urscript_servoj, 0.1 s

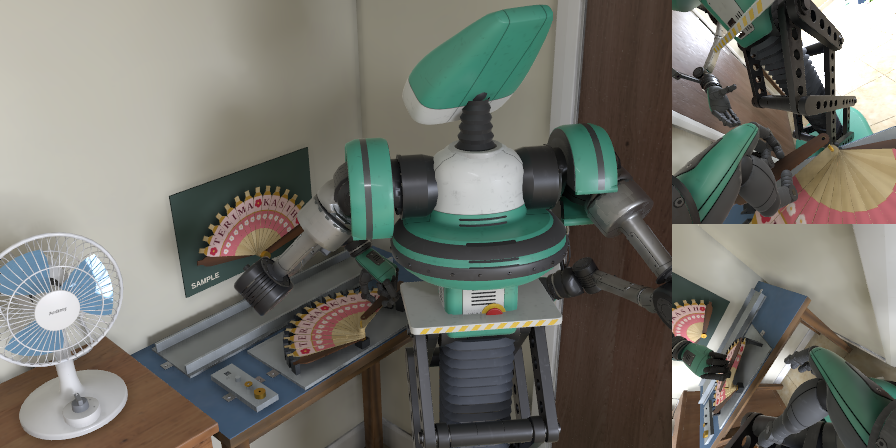R joints -55 24 5 134 80 -49 25, 180 -85 108, -17 96 -23, 85 2 -53, 96, tips 15 -12 123, 21 106 124, 4 106 125, -13 107 122, -28 104 102. L joints 3 46 -23 119 80 -95 -88, 250 173 76, -2 0 -100, 60 80 -1, 9, tips 18 -29 107, 18 -63 108, 6 -44 68, -10 -41 61, -22 -40 55. Torso joints 337. Base. Camera -1293 283 1015, 91 -1 -42, -4 -100 -6
servoj([-0.9633, 0.4123, 0.0834, 2.3357, 1.3930, -0.8540, 0.4442]) # right
rq_move(0) # right
set_thumb([0.015, -0.012, 0.123]) # right
set_index([0.021, 0.106, 0.124]) # right
set_middle([0.004, 0.106, 0.125]) # right
set_ring([-0.013, 0.107, 0.122]) # right
set_little([-0.028, 0.104, 0.102]) # right
servoj([0.0470, 0.8078, -0.4046, 2.0683, 1.3920, -1.6624, -1.5286]) # left
rq_move(231) # left
set_thumb([0.018, -0.029, 0.107]) # left
set_index([0.018, -0.063, 0.108]) # left
set_middle([0.006, -0.044, 0.068]) # left
set_ring([-0.010, -0.041, 0.061]) # left
set_little([-0.022, -0.040, 0.055]) # left
set_torso([0.337])
set_base([0.000, 0.000, 0.0000])

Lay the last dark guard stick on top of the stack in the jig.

servoj([0.0486, 0.8061, -0.4066, 2.0617, 1.3900, -1.6611, -1.5333]) # left
rq_move(236) # left
set_thumb([0.017, -0.031, 0.105]) # left
set_index([0.018, -0.061, 0.106]) # left
set_little([-0.021, -0.040, 0.055]) # left
set_base([0.000, 0.000, -0.0001])
